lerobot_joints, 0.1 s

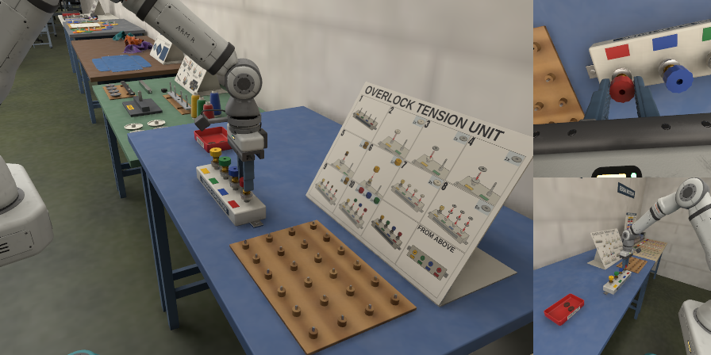R joints 32 35 97 0 48 165, 535 -295 83, 0 0 -100, 29 96 0, 28. Torso joints 530. Camera 79 -982 497, 54 72 -44, 80 -60 -1
{"j1.pos": 31.8, "j2.pos": 35.0, "j3.pos": 97.1, "j4.pos": 0.0, "j5.pos": 48.1, "j6.pos": 165.1, "grip.pos": 25, "t1.pos": 530.0}

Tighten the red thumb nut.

{"j1.pos": 31.9, "j2.pos": 35.0, "j3.pos": 97.1, "j4.pos": 0.0, "j5.pos": 48.1, "j6.pos": 165.6, "grip.pos": 15, "t1.pos": 530.0}
